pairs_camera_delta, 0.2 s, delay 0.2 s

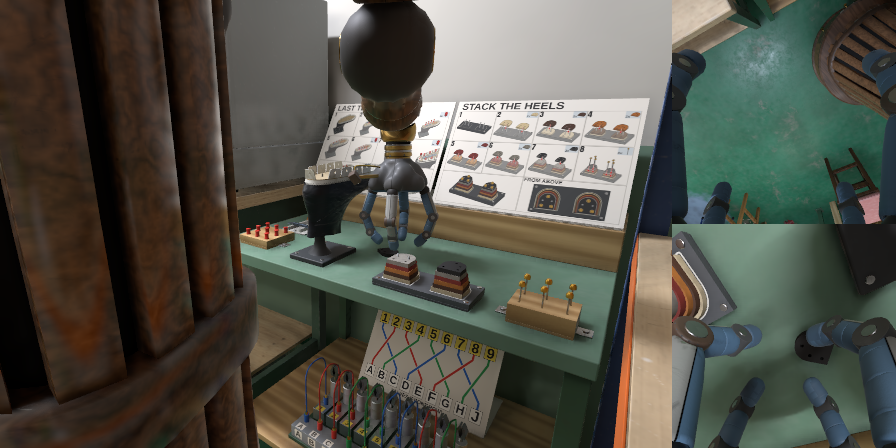R 142 31 900, 3 98 19, 35 -18 92, 70, tips 0 -45 179, 45 0 178, 0 45 178, -45 0 179. L -452 -175 795, 0 96 27, 95 8 -29, 195, tips 0 110 179, 110 0 179, 0 -110 179, -110 0 179. Base. Camera 321, 0 -96 -27

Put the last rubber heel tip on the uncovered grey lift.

R: position x=-2 y=+7 z=+8 rotation rx=+1.2 ry=-1.3 rz=-0.7 grip=+1 thumb thumb_x=+0 thumb_y=+0 thumb_z=-1 index index_x=+0 index_y=+0 index_z=+0 middle middle_x=+0 middle_y=+0 middle_z=+0 ring ring_x=+0 ring_y=+0 ring_z=-1 | L: position x=+0 y=+0 z=+0 rotation rx=+0.0 ry=+0.0 rz=-0.1 thumb thumb_x=+0 thumb_y=+0 thumb_z=+0 index index_x=+0 index_y=+0 index_z=+0 middle middle_x=+0 middle_y=+0 middle_z=+0 | base forward=+0 left=+0 turn_left=+0.0
